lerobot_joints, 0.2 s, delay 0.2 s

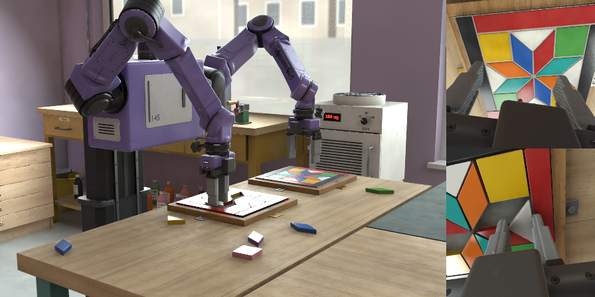R joints 134 8 39 125 -51 -43 93, 352 -64 38, 0 0 -100, -1 -100 0, 31. L joints 169 53 -6 129 -51 -64 -55, 377 345 92, 0 0 -100, -96 27 0, 94. Torso joints 766. Base. Camera 1298 -1292 445, -59 79 -17, 80 60 -1
{"right_j1.pos": 134.0, "right_j2.pos": 8.3, "right_j3.pos": 39.1, "right_j4.pos": 124.9, "right_j5.pos": -51.2, "right_j6.pos": -43.0, "right_j7.pos": 93.2, "right_grip.pos": 33, "left_j1.pos": 169.2, "left_j2.pos": 52.7, "left_j3.pos": -5.8, "left_j4.pos": 129.2, "left_j5.pos": -51.3, "left_j6.pos": -63.9, "left_j7.pos": -54.5, "left_grip.pos": 100, "t1.pos": 766.2, "forward.pos": 0.0, "left.pos": 0.0, "turn_left.pos": 0.0}

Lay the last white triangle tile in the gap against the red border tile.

{"right_j1.pos": 133.7, "right_j2.pos": 7.9, "right_j3.pos": 38.8, "right_j4.pos": 124.8, "right_j5.pos": -51.8, "right_j6.pos": -42.3, "right_j7.pos": 93.4, "right_grip.pos": 28, "left_j1.pos": 169.2, "left_j2.pos": 52.7, "left_j3.pos": -5.8, "left_j4.pos": 129.2, "left_j5.pos": -51.3, "left_j6.pos": -63.9, "left_j7.pos": -54.5, "left_grip.pos": 100, "t1.pos": 766.2, "forward.pos": 0.0, "left.pos": 0.0, "turn_left.pos": 0.0}
